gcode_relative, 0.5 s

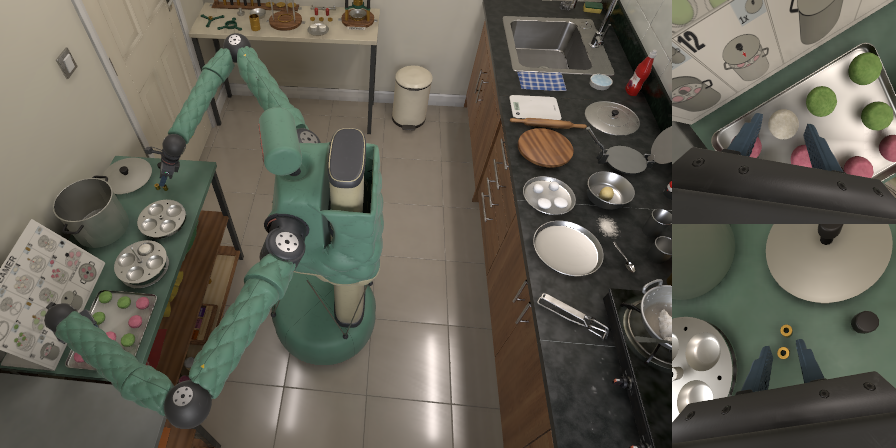R 679 -187 836, 48 13 -87, 26 -97 0, 34. L 730 503 828, 19 -19 -96, -70 -71 0, 58. Base. Camera -198 1069 2274, 7 -60 -80, -100 -9 -2

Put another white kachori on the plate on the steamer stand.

T2 G91 G1 X-1.2 Y-0.4 Z-10.9 A0.0 B0.0 C0.0 S55.4
